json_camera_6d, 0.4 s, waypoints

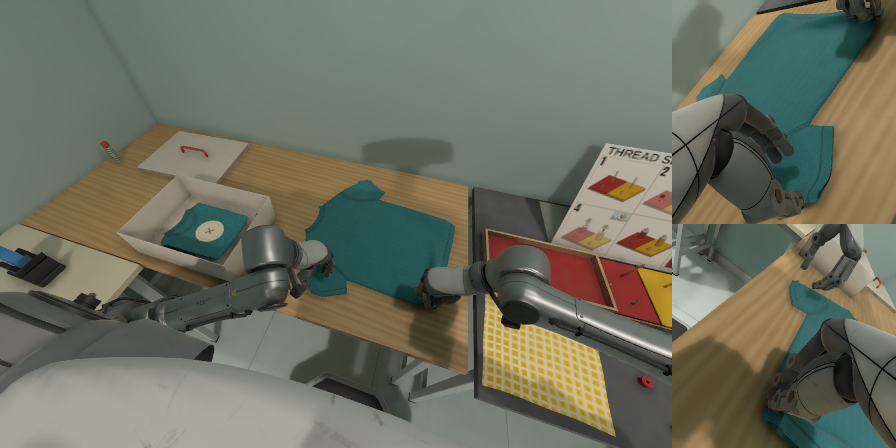R 236 197 639, 0 61 79, -95 -24 19, 0, tips 17 44 135, 24 51 134, 9 56 136, -11 52 132. L -50 138 655, -6 66 74, -72 49 -49, 40, tips 14 -23 134, 25 -79 136, 7 -79 136, -11 -79 132. Base. Head 18 52. Camera 654, 0 -61 -79
{"right": {"position": [0.236, 0.197, 0.639], "rotation": [-0.308, 0.751, -0.585, -0.951, -0.244, 0.189], "gripper": 0.000, "thumb": [0.017, 0.044, 0.135], "index": [0.024, 0.051, 0.134], "middle": [0.009, 0.056, 0.136], "ring": [-0.011, 0.052, 0.132]}, "left": {"position": [-0.050, 0.138, 0.655], "rotation": [0.687, 0.568, -0.454, -0.724, 0.485, -0.490], "gripper": 0.040, "thumb": [0.014, -0.023, 0.134], "index": [0.025, -0.079, 0.136], "middle": [0.007, -0.079, 0.136], "ring": [-0.011, -0.079, 0.132]}, "base": [0.000, 0.000, 0.000], "head": [0.313, 0.906]}

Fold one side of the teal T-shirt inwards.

{"right": {"position": [0.237, 0.196, 0.638], "rotation": [-0.308, 0.751, -0.584, -0.951, -0.243, 0.189], "gripper": 0.000, "thumb": [0.024, 0.090, 0.109], "index": [0.019, 0.031, 0.123], "middle": [0.005, 0.041, 0.128], "ring": [-0.011, 0.051, 0.132]}, "left": {"position": [-0.050, 0.142, 0.654], "rotation": [0.468, 0.691, -0.550, -0.882, 0.323, -0.344], "gripper": 0.040, "thumb": [0.014, -0.022, 0.135], "index": [0.026, -0.079, 0.136], "middle": [0.007, -0.079, 0.136], "ring": [-0.011, -0.079, 0.132]}, "base": [0.000, 0.000, 0.000], "head": [0.313, 0.906]}
